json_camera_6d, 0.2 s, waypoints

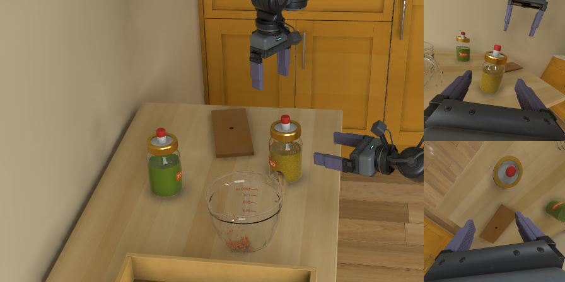R 145 -157 1739, 5 85 52, -69 41 -60, 88. L 275 17 1652, -82 -17 55, 56 -46 69, 94. Base. Camera 1003, -5 -85 -52
{"right": {"position": [0.145, -0.157, 1.739], "rotation": [0.721, 0.328, -0.610, -0.691, 0.406, -0.598], "gripper": 0.088}, "left": {"position": [0.275, 0.017, 1.652], "rotation": [-0.135, -0.874, -0.468, 0.556, -0.457, 0.694], "gripper": 0.094}, "base": [0.000, 0.000, 0.000]}

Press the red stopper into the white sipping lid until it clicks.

{"right": {"position": [0.143, -0.160, 1.743], "rotation": [0.721, 0.330, -0.609, -0.691, 0.405, -0.599], "gripper": 0.094}, "left": {"position": [0.274, 0.018, 1.652], "rotation": [-0.135, -0.874, -0.467, 0.553, -0.458, 0.696], "gripper": 0.094}, "base": [0.000, 0.000, 0.000]}
